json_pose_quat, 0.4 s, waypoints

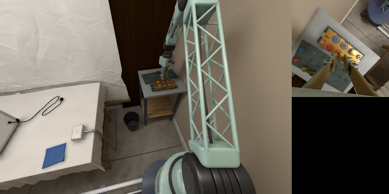R 895 -176 129, 2 0 -100, -50 87 -1, 28. Camera 55 194 859, 63 -13 -77, -20 -98 0
{"arm": {"position": [0.895, -0.176, 0.129], "rotation": [0.011, -0.258, 0.966, -0.001], "gripper": 0.028}}

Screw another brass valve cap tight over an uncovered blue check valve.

{"arm": {"position": [0.846, -0.187, 0.120], "rotation": [-0.002, -0.378, 0.926, -0.001], "gripper": 0.019}}
